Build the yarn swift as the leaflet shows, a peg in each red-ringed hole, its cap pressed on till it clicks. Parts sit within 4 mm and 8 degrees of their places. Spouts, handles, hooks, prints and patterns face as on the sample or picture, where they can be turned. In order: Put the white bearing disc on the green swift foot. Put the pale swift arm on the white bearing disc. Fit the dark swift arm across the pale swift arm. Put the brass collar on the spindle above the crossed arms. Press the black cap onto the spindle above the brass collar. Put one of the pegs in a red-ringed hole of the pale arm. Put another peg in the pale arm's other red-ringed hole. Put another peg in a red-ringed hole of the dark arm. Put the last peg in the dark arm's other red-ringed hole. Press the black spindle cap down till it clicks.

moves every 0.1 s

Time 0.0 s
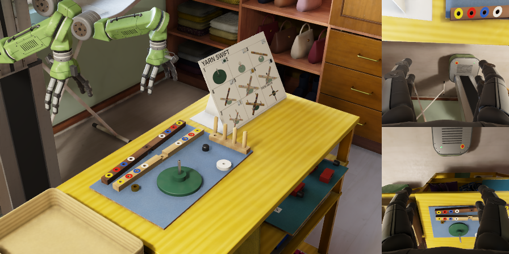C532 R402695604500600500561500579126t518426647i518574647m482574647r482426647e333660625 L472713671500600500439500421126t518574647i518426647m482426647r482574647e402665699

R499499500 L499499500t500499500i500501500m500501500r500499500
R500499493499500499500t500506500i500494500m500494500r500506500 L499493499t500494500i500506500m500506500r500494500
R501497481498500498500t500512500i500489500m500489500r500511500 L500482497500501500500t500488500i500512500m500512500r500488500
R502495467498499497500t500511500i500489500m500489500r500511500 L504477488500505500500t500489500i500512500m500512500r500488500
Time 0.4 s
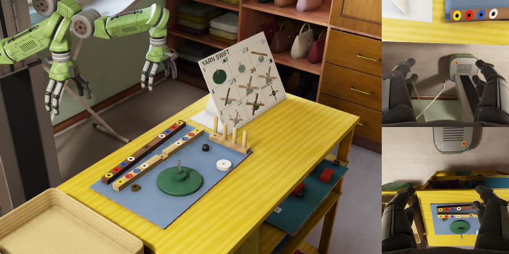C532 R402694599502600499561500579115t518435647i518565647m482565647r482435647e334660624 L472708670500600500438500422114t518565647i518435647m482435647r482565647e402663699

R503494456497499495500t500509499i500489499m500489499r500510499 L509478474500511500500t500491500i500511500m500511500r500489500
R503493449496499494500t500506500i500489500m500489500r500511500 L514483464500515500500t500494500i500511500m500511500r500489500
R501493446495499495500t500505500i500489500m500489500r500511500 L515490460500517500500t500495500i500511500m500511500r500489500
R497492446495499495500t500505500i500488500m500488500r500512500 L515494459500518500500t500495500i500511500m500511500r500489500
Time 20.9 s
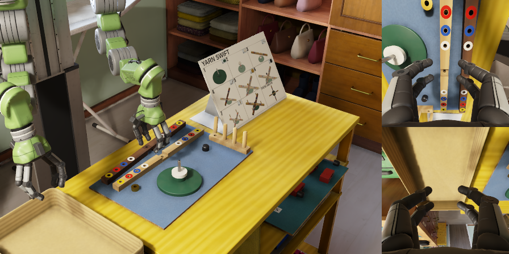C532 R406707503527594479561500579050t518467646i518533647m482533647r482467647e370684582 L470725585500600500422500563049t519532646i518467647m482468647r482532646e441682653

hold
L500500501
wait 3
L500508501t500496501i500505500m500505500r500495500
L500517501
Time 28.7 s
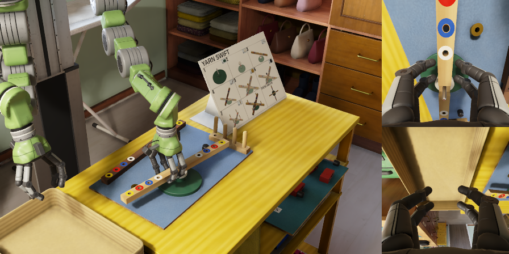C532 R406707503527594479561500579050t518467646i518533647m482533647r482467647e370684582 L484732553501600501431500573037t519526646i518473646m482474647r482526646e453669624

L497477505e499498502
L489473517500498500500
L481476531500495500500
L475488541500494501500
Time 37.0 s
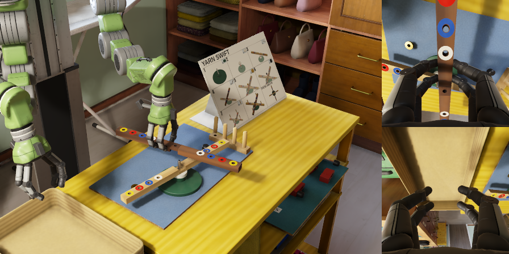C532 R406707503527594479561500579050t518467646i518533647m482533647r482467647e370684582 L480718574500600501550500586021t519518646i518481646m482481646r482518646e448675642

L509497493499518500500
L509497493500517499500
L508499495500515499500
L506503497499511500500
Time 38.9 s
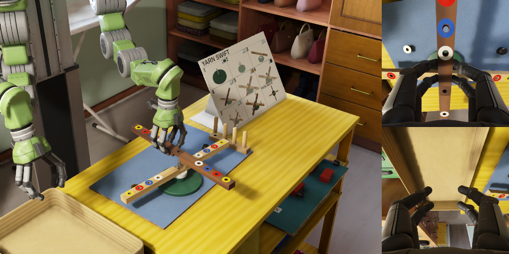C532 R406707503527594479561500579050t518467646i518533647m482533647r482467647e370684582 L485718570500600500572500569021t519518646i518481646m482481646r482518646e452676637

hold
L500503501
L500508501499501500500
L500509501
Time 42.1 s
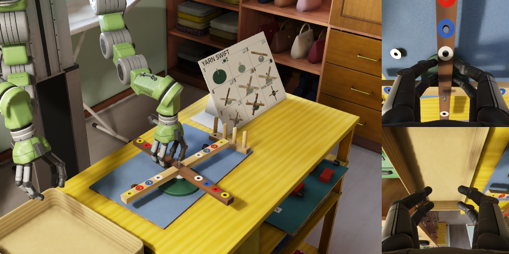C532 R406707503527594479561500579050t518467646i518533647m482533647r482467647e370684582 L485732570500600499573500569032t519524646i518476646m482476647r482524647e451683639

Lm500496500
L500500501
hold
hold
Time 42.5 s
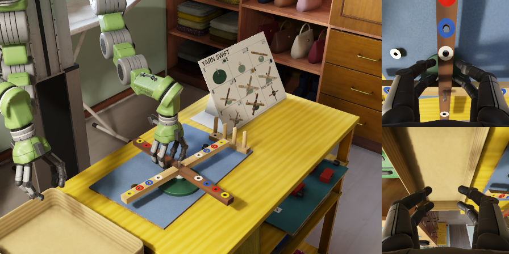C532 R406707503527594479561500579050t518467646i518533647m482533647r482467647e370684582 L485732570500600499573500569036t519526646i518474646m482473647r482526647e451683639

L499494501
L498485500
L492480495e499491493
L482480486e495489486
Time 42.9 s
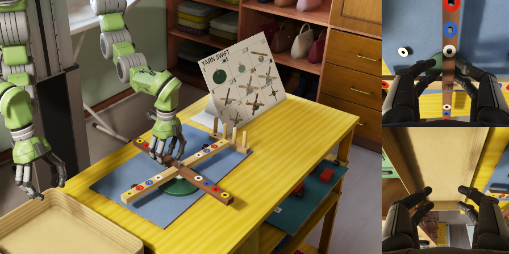C532 R406707503527594479561500579050t518467646i518533647m482533647r482467647e370684582 L482727568500600499573500569036t519526646i518474646m482473647r482526647e451681638

L473486478
L468494473500501500500
L466500472
L467502473500501500500
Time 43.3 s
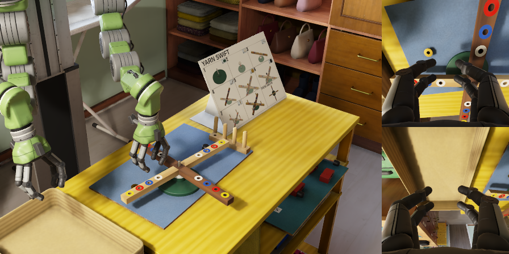C532 R406707503527594479561500579050t518467646i518533647m482533647r482467647e370684582 L469725556500600500573500568036t519526646i518474646m482473647r482526647e446676630

L472501478
L479500484
L487500490
hold
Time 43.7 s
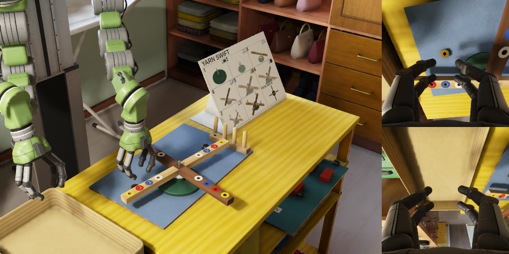C532 R406707503527594479561500579050t518467646i518533647m482533647r482467647e370684582 L461725549500600500574500568036t519526646i518474646m482473647r482526647e442672624

hold
hold
hold
hold
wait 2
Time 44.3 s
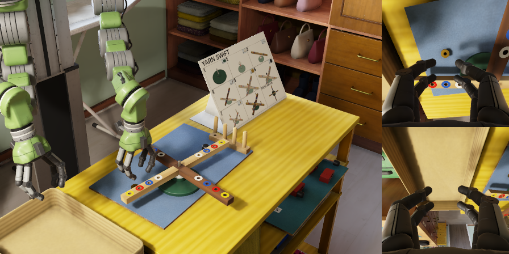C532 R406707503527594479561500579050t518467646i518533647m482533647r482467647e370684582 L461725549500600500574500568036t519526646i518474646m482473647r482526647e442672624

L499508501
L499518501
L500525501
L500528501500501500500
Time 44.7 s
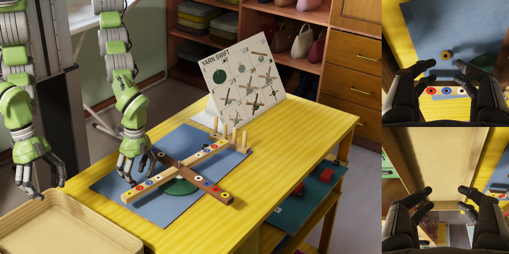C532 R406707503527594479561500579050t518467646i518533647m482533647r482467647e370684582 L461732549500600500574500567036t519526646i518474646m482473647r482526647e442675624

L500527501
L500522501
L500517502
L500512502
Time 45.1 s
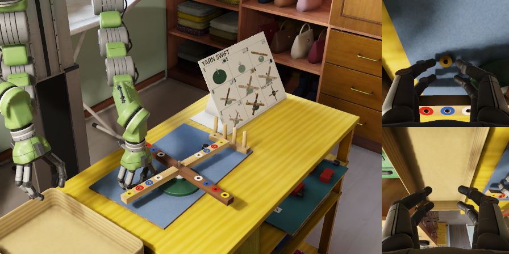C532 R406707503527594479561500579050t518467646i518533647m482533647r482467647e370684582 L461743548500600501574500567036t519526646i518474646m482473647r482526647e442678624

L500506502
hold
hold
hold
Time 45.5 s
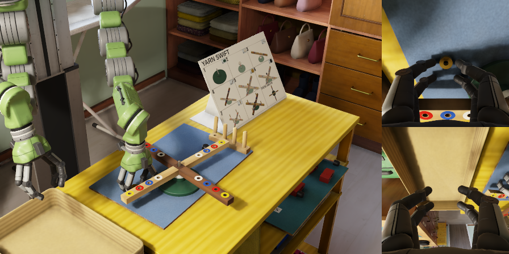C532 R406707503527594479561500579050t518467646i518533647m482533647r482467647e370684582 L461743548500600500574500567036t519526646i518474646m482474646r482526646e442678624

hold
Li500499501
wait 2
Lt500496500i500505500m500505500r500495500
L500502503t500490500i500510500m500511500r500489500
Lt500498500i500504499m500504499r500496499
Lt500495498i500510497m500510497r500491497
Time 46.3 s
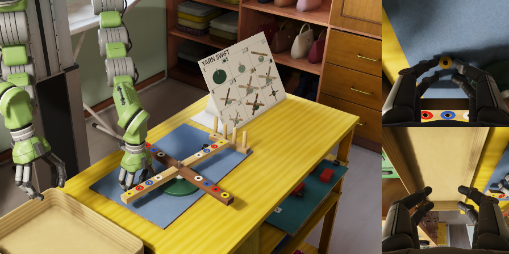C532 R406707503527594479561500579050t518467646i518533647m482533647r482467647e370684582 L461743548500600500574500567024t519520646i518479646m482480646r482520646e442678624

L500502504t500491497i500515495m500515495r500486495
Li500516496r500486496
Lt500491498i500513496
L499499503i500513496
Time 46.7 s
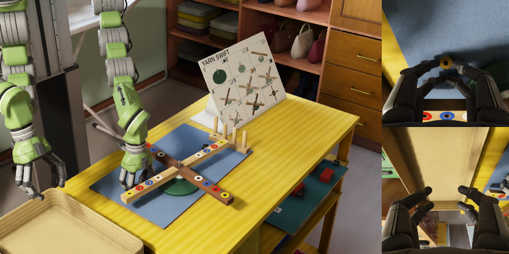C532 R406707503527594479561500579050t518467646i518533647m482533647r482467647e370684582 L461744549500600500574500567020t519519646i518483645m482493642r482507642e442679624

L499490503
L500478502t500491497
L503464502
L508456504e505484497
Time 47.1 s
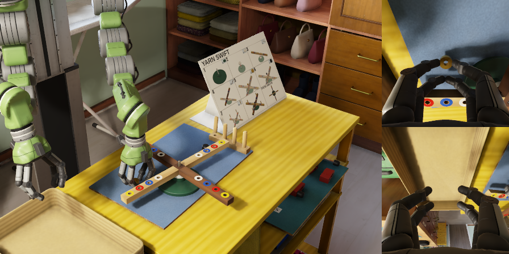C532 R406707503527594479561500579050t518467646i518533647m482533647r482467647e370684582 L462735549500600500574500567020t519519646i518483646m482493642r482507642e442676624

L521459507e512485498
L534468511
L544478513
L548483514
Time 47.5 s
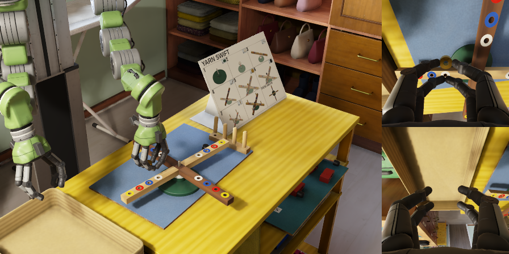C532 R406707503527594479561500579050t518467646i518533647m482533647r482467647e370684582 L474721552500600500574500567020t519519646i518483646m482493642r482507642e449671625

L547487514
L544489514
L534496511
L523503508
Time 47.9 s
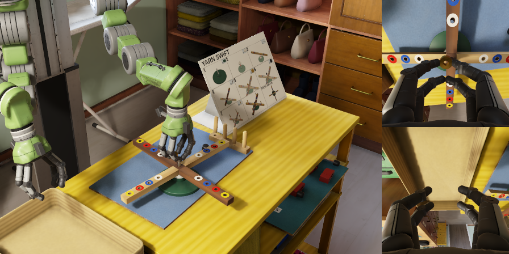C532 R406707503527594479561500579050t518467646i518533647m482533647r482467647e370684582 L493718557500600500574500567020t519519646i518483646m482493642r482507642e458667626

L511503505
hold
hold
hold
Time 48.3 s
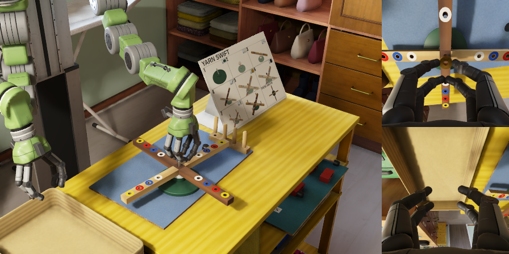C532 R406707503527594479561500579050t518467646i518533647m482533647r482467647e370684582 L496719558500600500574500567020t519519646i518483646m482493642r482507642e460667626

hold
hold
hold
L499504501
L499509501
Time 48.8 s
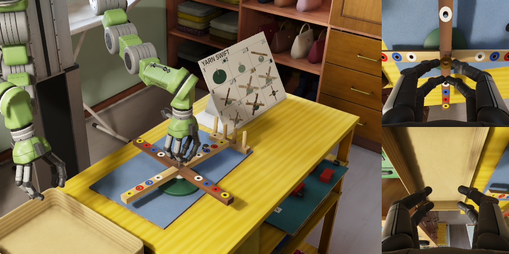C532 R406707503527594479561500579050t518467646i518533647m482533647r482467647e370684582 L496720558500600500574500567020t519519646i518483646m482493642r482507642e460667626

L499512502
L500512502
L500513502
L500512502
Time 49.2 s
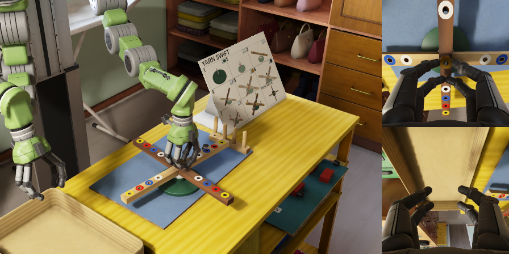C532 R406707503527594479561500579050t518467646i518533647m482533647r482467647e370684582 L496726558500600500574500567020t519519646i518483646m482493642r482507642e460669626

L499507502
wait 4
Lt500495499i500507498m500501500r500499500
Lt500501500i500501500m500501500r500499500
Li500499500m500499500r500501500
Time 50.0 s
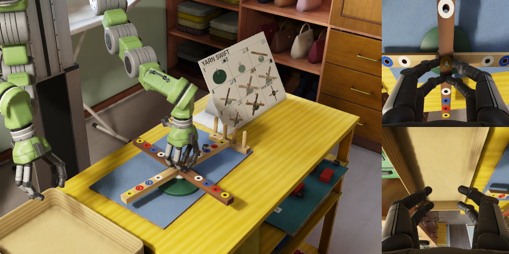C532 R406707503527594479561500579050t518467646i518533647m482533647r482467647e370684582 L496727558500600500574500567021t519519646i518482646m482493642r482507642e459670626

Lt500501500i500498500m500498500r500502500
Lt500502500i500498500m500497500r500503500
Lt500503500i500497500m500497500r500503500
Lt500505500i500495500m500489502r500511502
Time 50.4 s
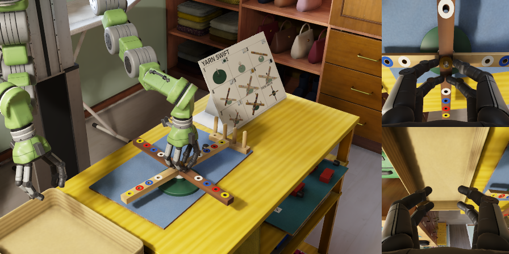C532 R406707503527594479561500579050t518467646i518533647m482533647r482467647e370684582 L496727558500600500574500567026t519522646i518480646m482490642r482510642e459670626

Lt500503500m500487503r500513503
Lm500488503r500512503
Li500498500m500492502r500508502
hold
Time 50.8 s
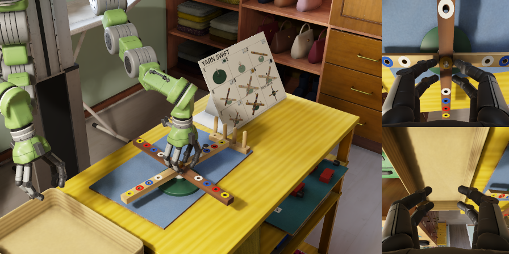C532 R406707503527594479561500579050t518467646i518533647m482533647r482467647e370684582 L496727558500600500574500567034t519525646i518476646m482478646r482523645e459670626

Lm500497501r500502501
L500493503r500501501
L502483505
L507479516
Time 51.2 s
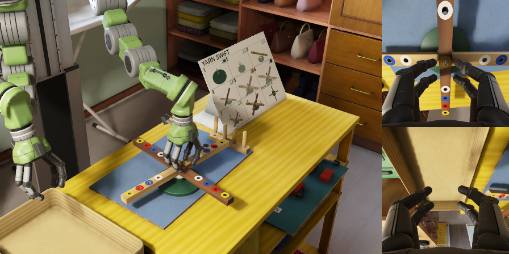C532 R406707503527594479561500579050t518467646i518533647m482533647r482467647e370684582 L496724558500600500574500567034t519525646i518475646m482475646r482525647e460669627

L514485532
L520494544e507518526
L523501550e507522528
L523506550
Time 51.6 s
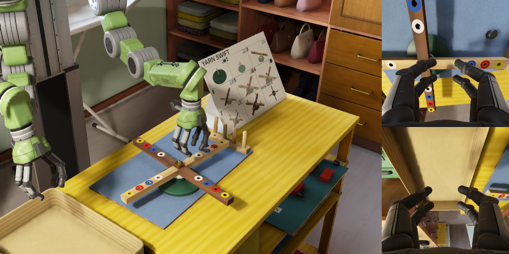C532 R406707503527594479561500579050t518467646i518533647m482533647r482467647e370684582 L504721574500600499574500567034t519525646i518475646m482475646r482525647e462676637

L523508550
L523508549
L523506548501499500500
L520505542
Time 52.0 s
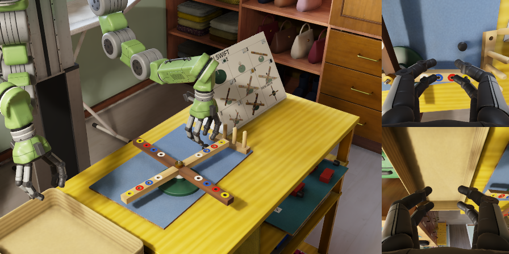C532 R406707503527594479561500579050t518467646i518533647m482533647r482467647e370684582 L514724595500600499574500567034t519525646i518475646m482475646r482525647e463683650

L515505533
L509503521
L504501510
hold
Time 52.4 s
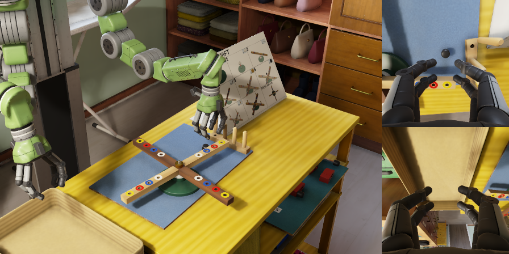C532 R406707503527594479561500579050t518467646i518533647m482533647r482467647e370684582 L518725604500600500574500567034t519525646i518475646m482475646r482525647e464685655

hold
hold
L499499501
hold
hold
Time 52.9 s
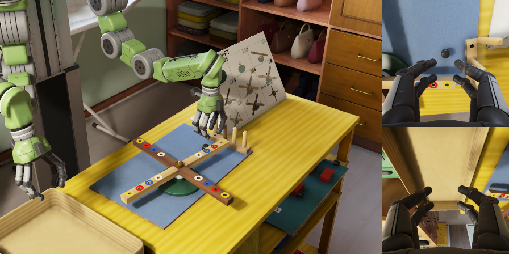C532 R406707503527594479561500579050t518467646i518533647m482533647r482467647e370684582 L518725604500600500574500568034t519525646i518475646m482475646r482525647e464685655

L499508501
L499517501
L499524501
L500528501
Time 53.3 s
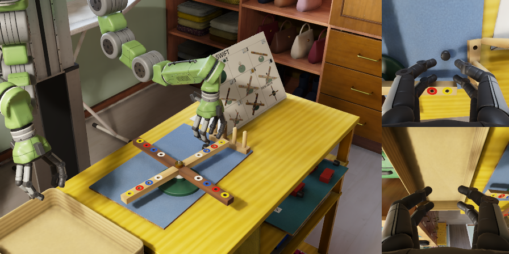C532 R406707503527594479561500579050t518467646i518533647m482533647r482467647e370684582 L518732604500600500574500568034t519525646i518475646m482475646r482525647e464688655

L500526501
L500521501
L499516501
L499512501
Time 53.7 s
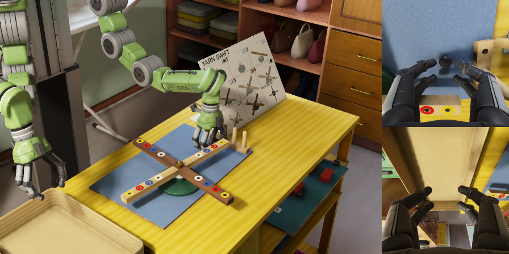C532 R406707503527594479561500579050t518467646i518533647m482533647r482467647e370684582 L518742604500600500574500568034t519525646i518475646m482475646r482525647e463693656

L499506501
hold
hold
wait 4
Rt500505500i500494500m500494500r500506500 Lt500495500i500505500m500505500r500495500
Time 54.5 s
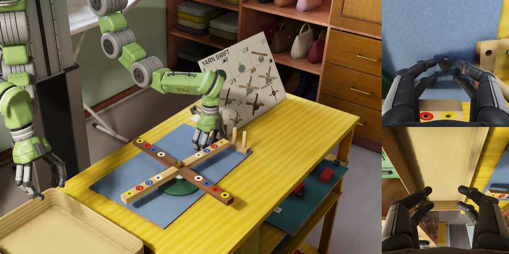C532 R406707503527594479561500579050t518467646i518533647m482533647r482467647e370684582 L518743604500600500574500568034t519525646i518475646m482475646r482525647e463694656

Rt500511500i500489500m500489500r500511500 Lt500490500i500510500m500510500
Rt500512500i500488500m500488500r500512500 Lt500493500m500506500r500495500
Rt500504499i500494498m500494498r500506498 Lt500495500i500504500m500505500r500495500
Rt500512496i500481493m500481493r500519493 Lt500501500i500499500m500503500r500495500
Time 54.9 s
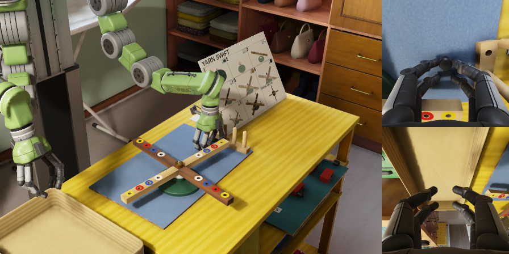C532 R406707503527594479561500579028t518477646i518521646m482521646r482478646e370684582 L518743604500600500574500568023t519519647i518480647m482482647r482519647e463694656

Rt500502499i500497499m500497499r500503499 Lt500495498i500507498m500506498r500494498
Rt500511497i500486496m500486496r500514496 Lt500484493i500523490m500520491r500480491
Rt500497503i500507504m500507504r500493504 Lt500474488i500536481m500532482r500469482
Rr500494503 Lt500472486i500539478m500531481r500470482
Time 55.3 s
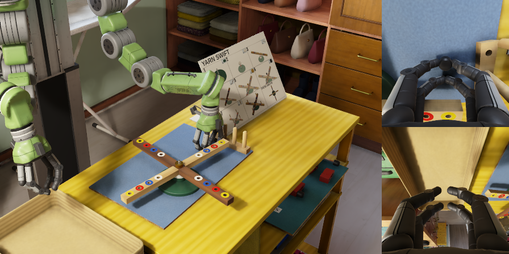C532 R406707503527594479561500579014t518484645i518514645m482514645r482486645e370684582 L518743604500600500574500568019t519517646i518482646m482495641r482506641e463694656

Lm500524486r500477486
Ri500504501m500504501 Lt500475488i500536481m500521488r500478488
Rt500499500 Lt500478490i500532484m500517491r500482491
Lt500484494i500523491m500509496r500491496
Lt500490497i500515495m500501500r500499500
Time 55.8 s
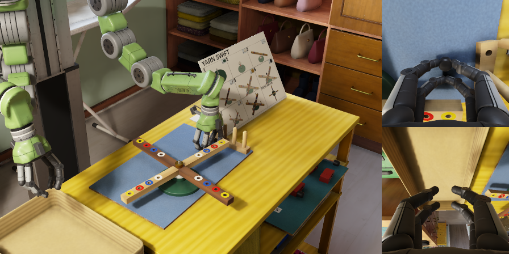C532 R406707503527594479561500579024t518480647i518520647m482520647r482480647e370684582 L518743604500600500574500568019t519517646i518482646m482495642r482506642e463694656

R501493502 L500493501t500490497
R503483502 L500482501t500491497i500514495m500501500r500499500
R513480505499499498500 L498468499i500513496m500501500r500499500
R528485510497498497500 L496457496t500491497i500512496m500499500r500501500
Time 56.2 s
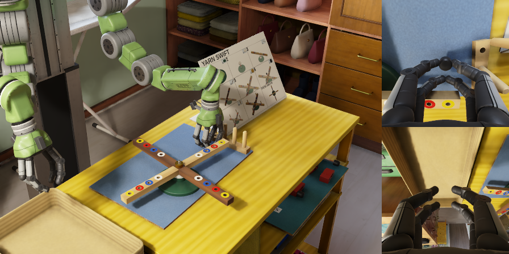C532 R409702504528594479561500579024t518480647i518520647m482520647r482480647e371682581 L518736604500600500574500568020t519518647i518482646m482494643r482508643e463690656

R540493514496498496500 L492457485m500500499r500499500
R546502515496498495500 L485468470t500490496i500514495m500502499r500498499
R548507516496498494500 L479480459t500492497i500512496m500500501r500501500
R547508516496498494500 L477486454i500511497m500499501
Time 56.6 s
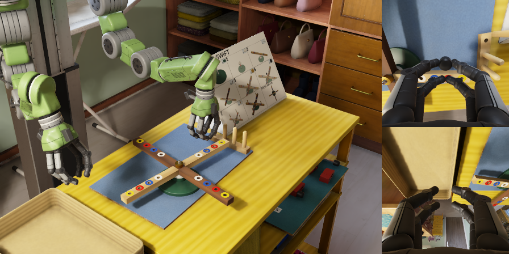C532 R428701510535590474558501581024t518480647i518520647m482520647r482480647e377686584 L512722592500600500574500567020t519518647i518481647m482493643r482508643e463680648

R545508519496498493500 L476490453
R543508524496497493500 L475491453i500512496m500500499
R539509531496497493500 L476491454499501500500t500490496i500515495m500503498r500497499
R533509538496498493500 L477491456t500489496i500517494m500505498r500495498
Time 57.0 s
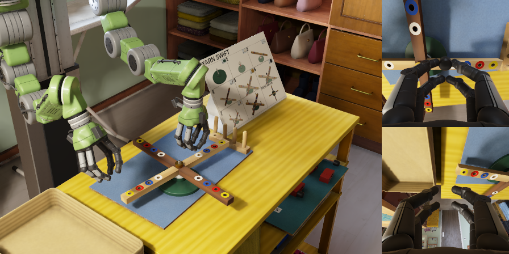C532 R447705519544585471556500583024t518480647i518520647m482520647r482480647e380693590 L502719571500600501574499567020t519517647i518481647m482493643r482509643e461672635

R525509543496498493500 L480495462t500487495i500519492m500506497r500493497
R518508547496497493500 L485502472t500485494i500522491m500508496r500491496
R513508550496497494500e482516533 L491505484t500484493i500523490m500509495r500490495
R510508551496497494500e479512532 Lm500509496r500491496
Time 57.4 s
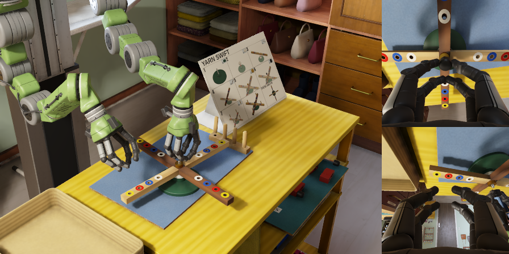C532 R456709538552579467553500585024t518480647i518520647m482520647r482480647e375701604 L496719558500600501574499567019t519517647i518482646m482495642r482507642e460665626

R509508550497498494500 Lt500487495i500519493m500505498r500495498
R509507549497498494500 Lt500492497i500513495m500499500r500501500
R507507543498498495500 L500499501499500500500t500493497i500511496m500498501r500502501
R505506533498498496500 Lt500493498
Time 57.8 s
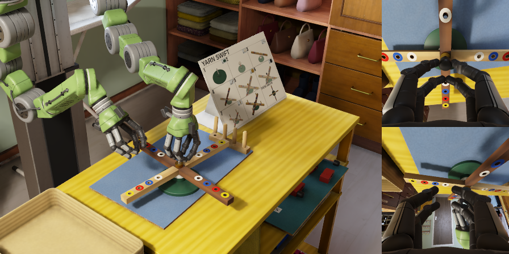C532 R460712559559572465551500586024t518480647i518520647m482520647r482480647e365706615 L496719558500600500574500567020t519518647i518482647m482494643r482508643e460666626

R503504520499498497500 Lt500492497i500512496
R501501509 Lt500491497i500513496m500502500r500498500
R500499503 Lr500498499
hold
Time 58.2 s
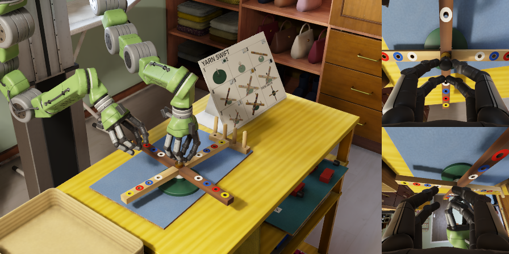C532 R461713564562571465549500587024t518480647i518520647m482520647r482480647e362707616 L496719558500600500574500567020t519518647i518482647m482494643r482508643e460666626

Li500512496m500500499r500499500
L499502503t500492497i500511496m500499500r500501500
L498507503
L499510503
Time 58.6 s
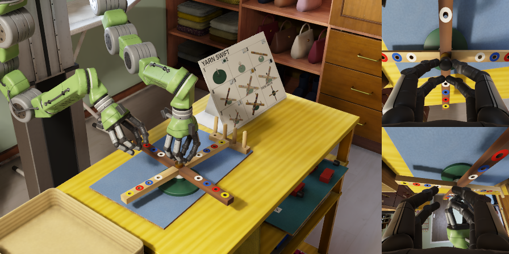C532 R461713564562571465549500587024t518480647i518520647m482520647r482480647e362707616 L496720558500600500574500567020t519518647i518482647m482493643r482509643e459667626

L499511502
L499511502
L499509501t500491497i500512496m500501500r500499500
L499508501
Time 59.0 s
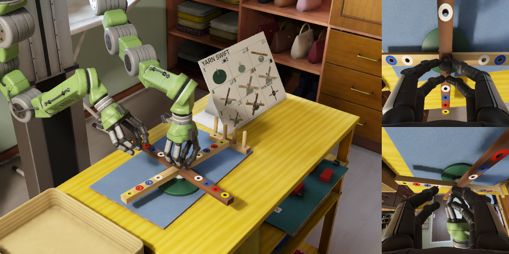C532 R461713564562571465549500587024t518480647i518520647m482520647r482480647e362707616 L496725558500600500574500567020t519518647i518482646m482493643r482509643e459669627

L499510502t500489496i501515494m500504498r500496498
L499511502t500487495i501518494m500507497r500493497
Lt500486495i501520493m500508496r500492496
Lt500483493i501524490m500512494r500488494
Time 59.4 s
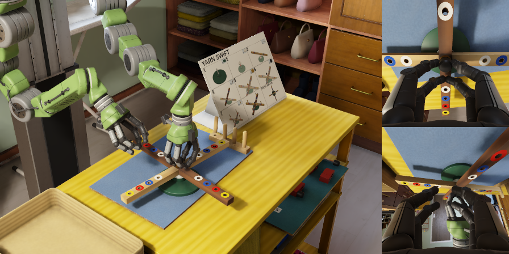C532 R460713564562571465549500587024t518480647i518520647m482520647r482480647e362707616 L496725558500600499574500567019t519517646i518482646m482495643r482507642e460669626

Lt499480492i501528488m500515492r500485492
Lt499479491i501529487m500516491r500484492
L499505502
L499500501
L499497501t500481492i501527489m500514493r500486493
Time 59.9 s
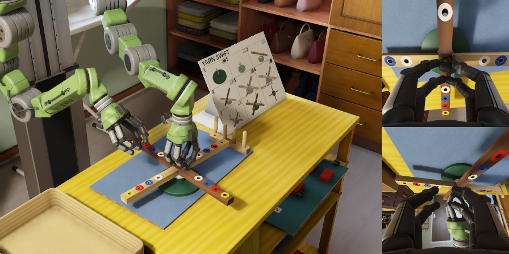C532 R461713564562571465549500587024t518480647i518520647m482520647r482480647e362707616 L495725558500600500574500567018t518517646i518482645m482495642r482506642e460669626

hold
hold
Lt500482492i500526488m500512493r500488493
Lt500485494i500522491m500508496r500492496
